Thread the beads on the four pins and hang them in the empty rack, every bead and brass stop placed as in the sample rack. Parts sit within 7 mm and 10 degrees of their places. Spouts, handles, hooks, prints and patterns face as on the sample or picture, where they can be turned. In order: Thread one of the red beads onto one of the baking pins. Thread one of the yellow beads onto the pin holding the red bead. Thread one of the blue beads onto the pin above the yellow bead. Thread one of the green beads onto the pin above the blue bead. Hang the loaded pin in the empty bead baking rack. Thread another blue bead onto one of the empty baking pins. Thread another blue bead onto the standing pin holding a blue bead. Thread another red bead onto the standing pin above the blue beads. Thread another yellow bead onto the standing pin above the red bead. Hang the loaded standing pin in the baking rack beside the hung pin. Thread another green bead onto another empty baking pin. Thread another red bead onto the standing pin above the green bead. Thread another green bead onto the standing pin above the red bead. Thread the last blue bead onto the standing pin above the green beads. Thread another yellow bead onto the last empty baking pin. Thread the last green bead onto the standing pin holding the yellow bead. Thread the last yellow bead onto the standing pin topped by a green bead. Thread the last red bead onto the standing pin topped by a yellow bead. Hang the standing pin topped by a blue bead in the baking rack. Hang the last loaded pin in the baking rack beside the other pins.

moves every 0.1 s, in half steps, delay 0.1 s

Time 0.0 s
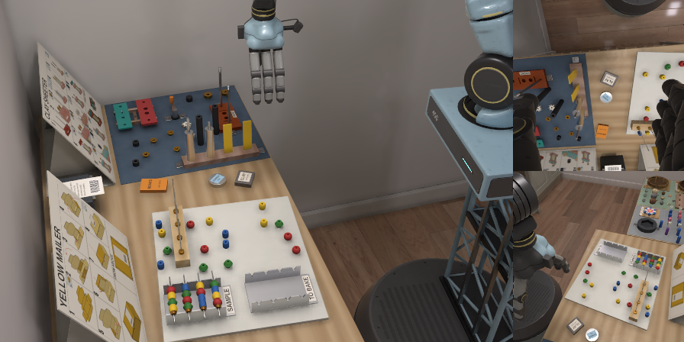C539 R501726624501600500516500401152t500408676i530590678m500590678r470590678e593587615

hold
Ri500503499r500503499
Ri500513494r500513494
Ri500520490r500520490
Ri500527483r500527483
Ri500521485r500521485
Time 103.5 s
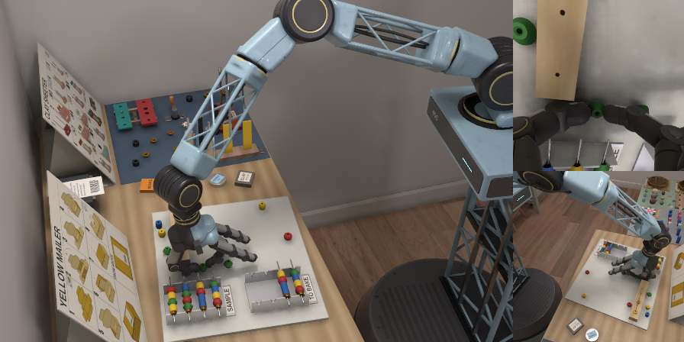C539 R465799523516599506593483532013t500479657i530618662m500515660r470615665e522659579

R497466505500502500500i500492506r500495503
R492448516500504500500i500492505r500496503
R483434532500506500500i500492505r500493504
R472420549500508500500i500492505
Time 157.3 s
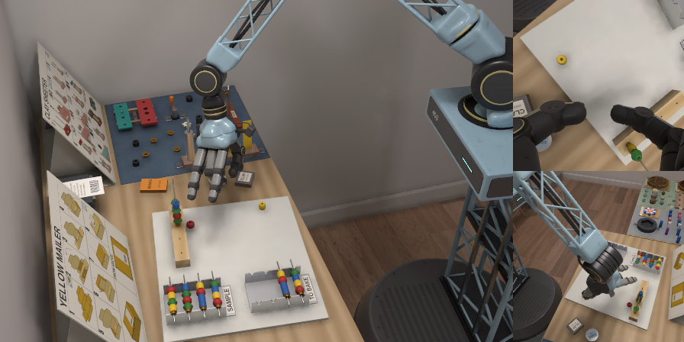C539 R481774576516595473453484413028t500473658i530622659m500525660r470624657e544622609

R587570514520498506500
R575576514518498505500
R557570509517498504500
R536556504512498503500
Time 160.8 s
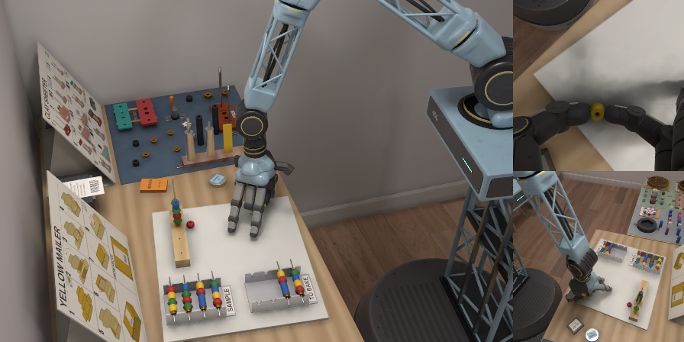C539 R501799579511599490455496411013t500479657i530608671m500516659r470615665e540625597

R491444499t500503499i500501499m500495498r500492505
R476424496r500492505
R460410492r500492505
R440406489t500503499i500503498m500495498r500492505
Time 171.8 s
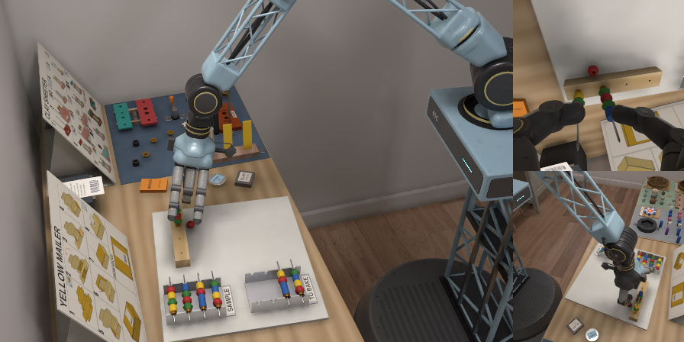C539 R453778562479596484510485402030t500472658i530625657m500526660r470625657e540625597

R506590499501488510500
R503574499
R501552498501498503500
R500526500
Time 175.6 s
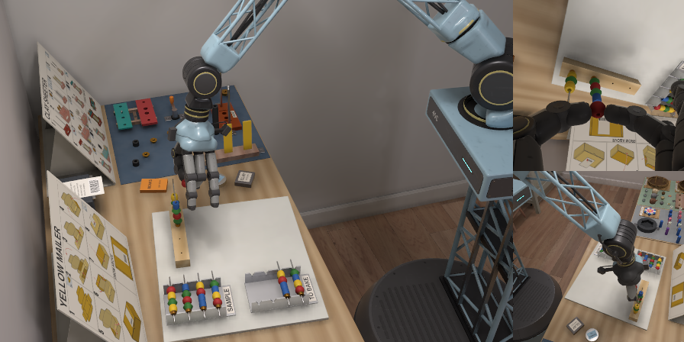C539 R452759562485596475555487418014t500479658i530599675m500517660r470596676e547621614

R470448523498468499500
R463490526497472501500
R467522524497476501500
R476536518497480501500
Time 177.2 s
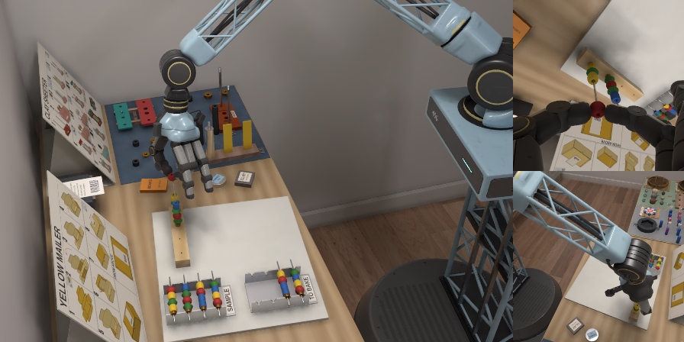C539 R444766568492595470575486435014t500479658i530599675m500517660r470595677e540636624

R500552500
R500554500
R500546500t500503499m500495498
R502526501500500500500t500501499m500498499
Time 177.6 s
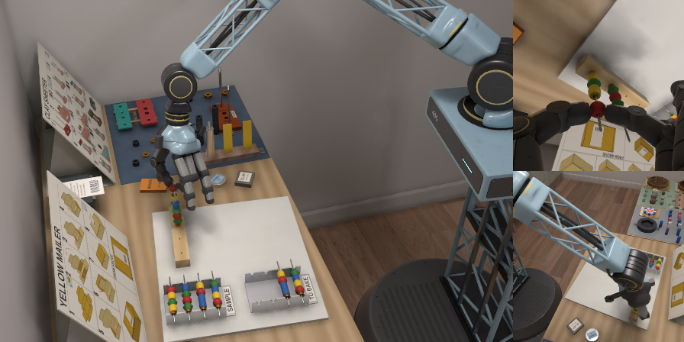C539 R444776568492595470575486435014t500479658i530599675m500517660r470595677e536642625

R502510501t500499500m500501500
hold
R500500500t500499500m500502500
Rt500496500i500510494m500504500r500512493
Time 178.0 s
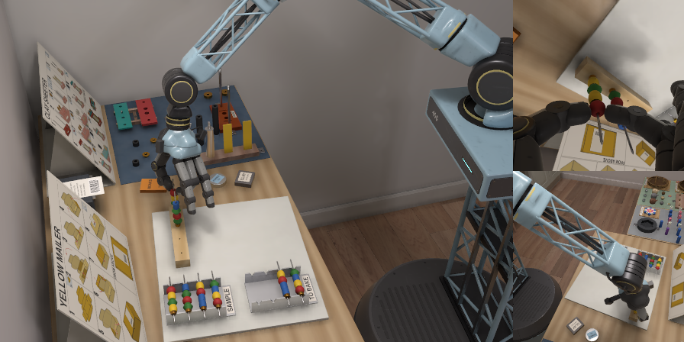C539 R444777568492595470575486435016t500479658i530599675m500518660r470595677e536643625

R500500500t500495500i500518489m500506500r500519490
Ri500518487r500523486
Ri500512491r500516489
Ri500509492r500507494
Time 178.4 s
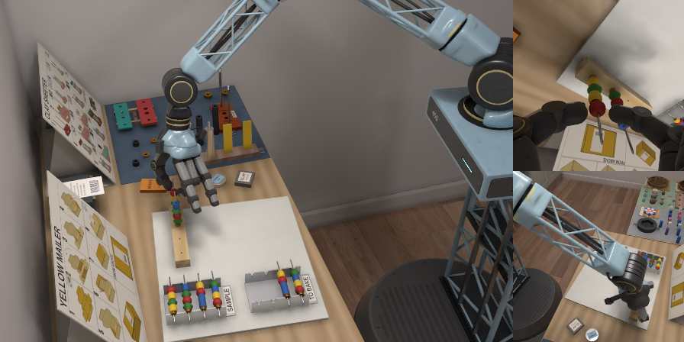C539 R444777568492595470575486435025t500475658i530616664m500523660r470616665e536643625

Ri500507495r500505495
Rr500505496
hold
hold
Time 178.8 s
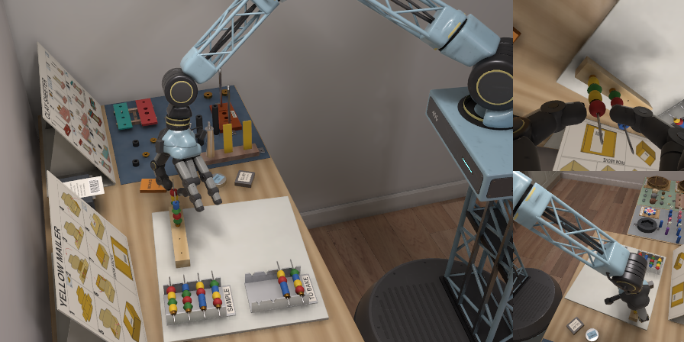C539 R444777568492595470575486435026t500474658i530624657m500524660r470624657e536643625

R500484500
R500472500503500499500
R500468500512496501500
R501476498522492503500
R502478494533488505500
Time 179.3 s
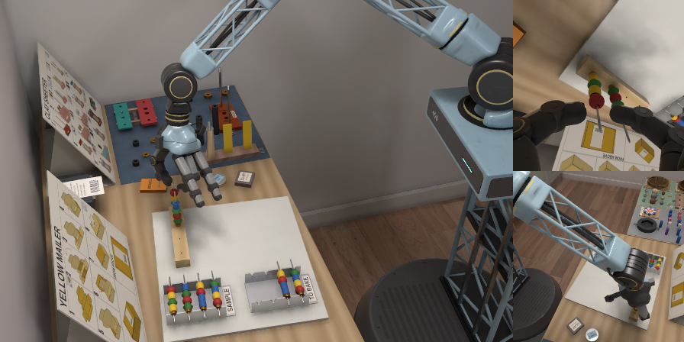C539 R444772569492596475576490436026t500474658i530624657m500524660r470624657e537638620

R501474496537486506500
R499472494541486503500
R499474494542486502500
R499476490542486502500
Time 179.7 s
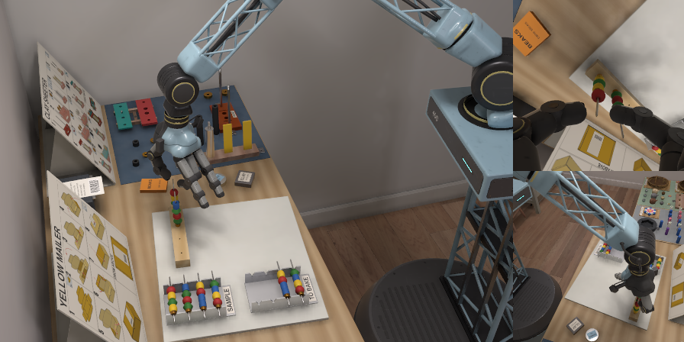C539 R444768569490600498582507443027t500474658i530624657m500524660r470624657e537629601

R502476489542486502500
R502476487542486499500
R501478484543488497500
R501482481544488496500
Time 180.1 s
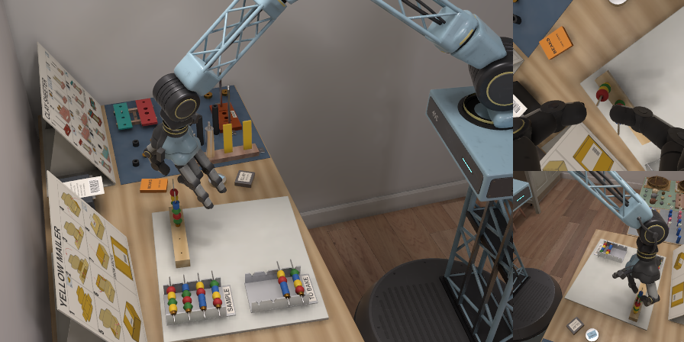C539 R445763567489596524587521456027t500474658i530624657m500524660r470624657e538627582

R503486478544488496500
R502492475542488494500
R505498474542488494500
R503504473542488492500
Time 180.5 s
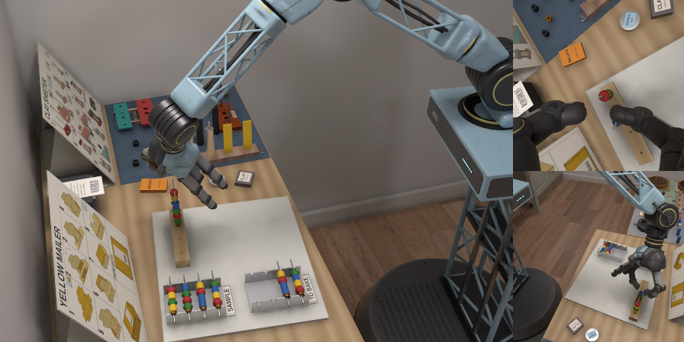C539 R445760564489586549591528470027t500474658i530624657m500524660r470624657e536631565

R505506474543490490500
R503508473543490490500
R504512476543492490500t500502500m500498500
R504514476541492489500t500506500m500495500
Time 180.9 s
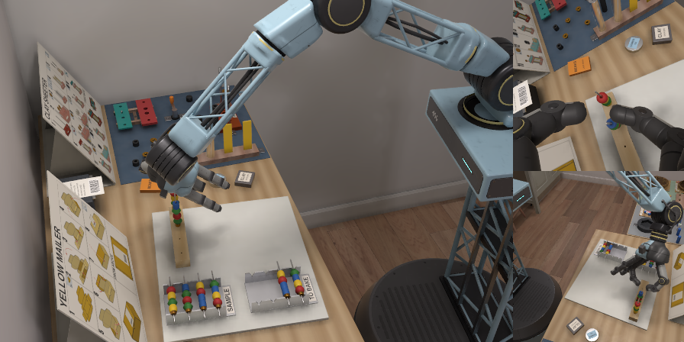C539 R446761559490570570595528486026t500474658i530624657m500524660r470624657e534642549

R503516478542492487500
R504516479542494487500t500500499m500499500
R506516477542494487500t500501499i500498502m500497499r500498502
R503518481540496486500t500499500i500500499m500499500r500500499
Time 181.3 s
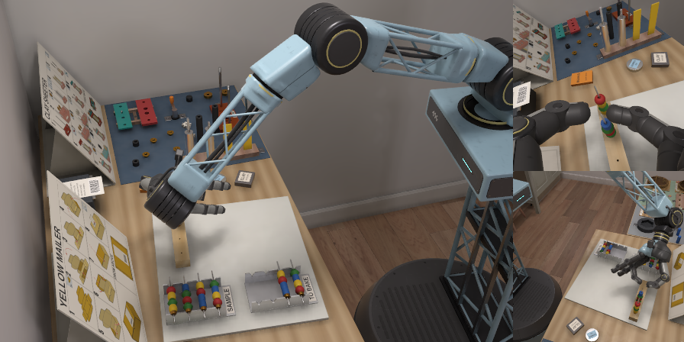C539 R446763555491549587597522497019t500478658i530624657m500520660r470624657e532658535

R503518481540496486500t500499500
R502520482542498484500t500502499i500499501m500497499r500499500
R504522483542500484500t500501500i500502499m500499500r500503497
R504524486540500486500t500501500i500501500m500499500
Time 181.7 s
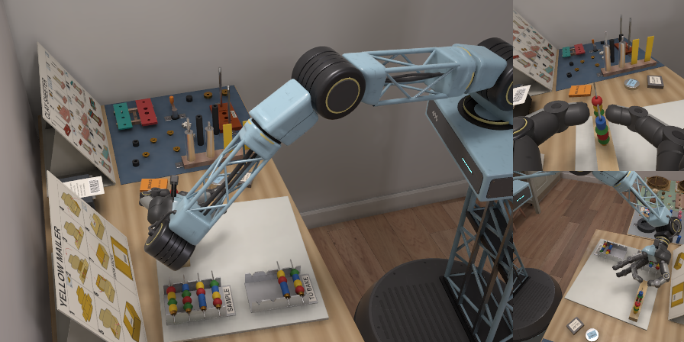C539 R447766552493525597599511504016t500478657i530624657m500517659r470619662e532679525

R504522491538500487500t500503500i500497503m500496499r500503497
R502516497529500488500t500501500i500500499m500501500r500505496
R502512504520502492500i500501499m500502501
R501504506512500496500i500502498r500505496
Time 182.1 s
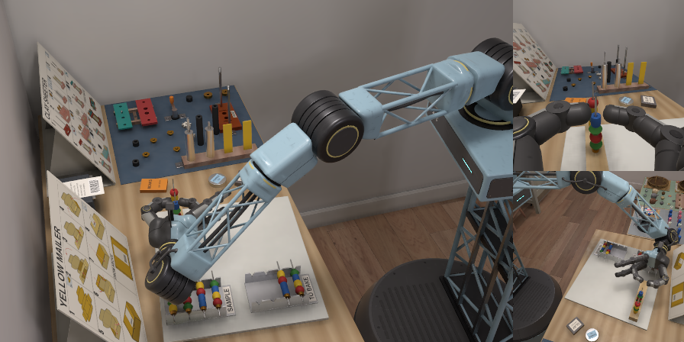C539 R447769550495504600600501505013t500480657i530623658m500516659r470620661e532695521

Rr500504496
R500500500
hold
Rr500501499
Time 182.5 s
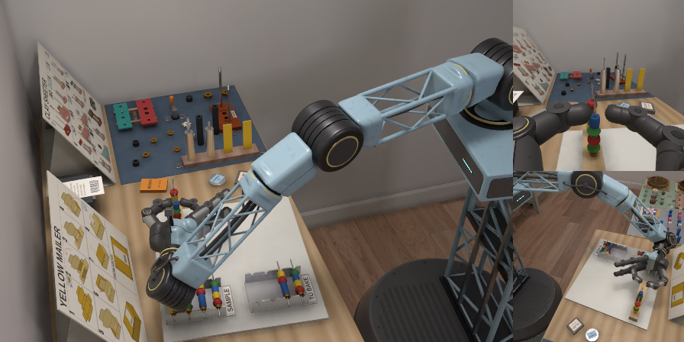C539 R447769551495500600600500505015t500479657i530625657m500518660r470624657e533697521

hold
R501500503
R499500509
R497500515
R496498521
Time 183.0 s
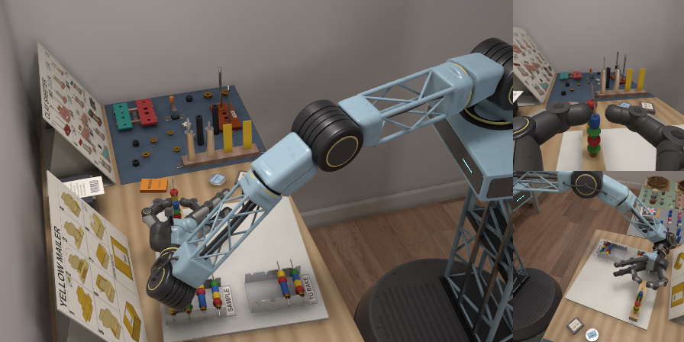C539 R447769551495500600600500505015t500479657i530625657m500518660r470625657e532697521

R496498521
R496498521
R497500519
R498500513
